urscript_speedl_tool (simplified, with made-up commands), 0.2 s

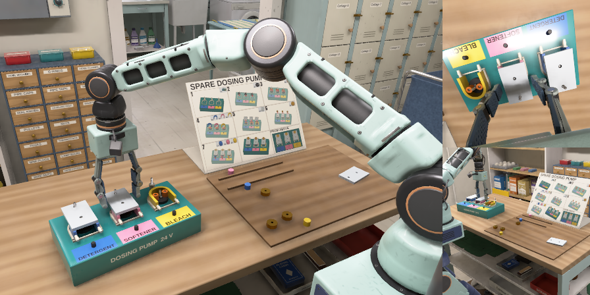R -232 524 741, 0 100 0, -82 0 -57, 70. Base. Camera 635, 1 46 89, 100 -3 0

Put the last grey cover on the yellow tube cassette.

speedl(in_tool([0.018, -0.086, -0.125, 0.00, 0.00, 0.15]), a=5)
rq_move(115)
set_base([0.000, 0.000, 0.00])
